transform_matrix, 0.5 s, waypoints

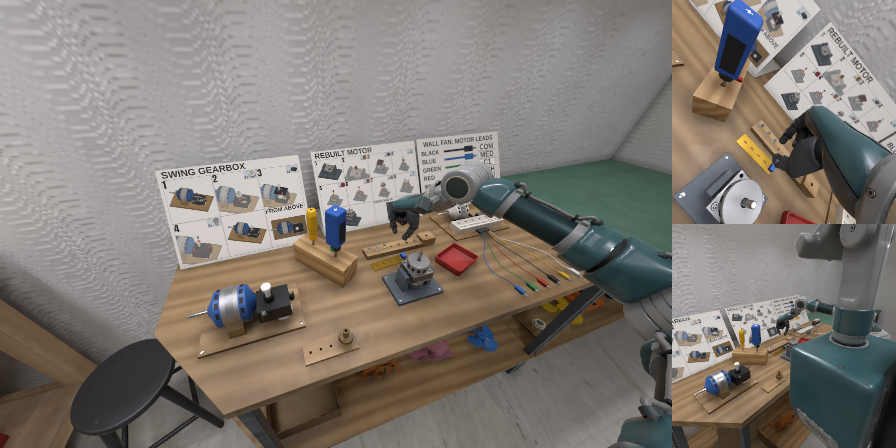R 591 -268 979, 4 1 -100, 88 47 4, 9, tips 15 30 125, 15 63 126, 6 44 74, -10 41 66, -21 39 59. Base. Head -9 36. Camera 140 -18 1363, 80 -12 -59, -16 -99 0
matrix: -0.470 0.882 0.042 0.591 0.883 0.470 0.013 -0.268 -0.009 0.043 -0.999 0.979; gripper: 0.009; thumb: 0.015 0.030 0.125; index: 0.015 0.063 0.126; middle: 0.006 0.044 0.074; ring: -0.010 0.041 0.066; little: -0.021 0.039 0.059
base: 0.000 0.000 0.000
head: -0.157 0.628

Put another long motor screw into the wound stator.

matrix: -0.204 0.978 0.049 0.659 0.979 0.204 0.006 -0.263 -0.004 0.049 -0.999 0.913; index: 0.015 0.064 0.126
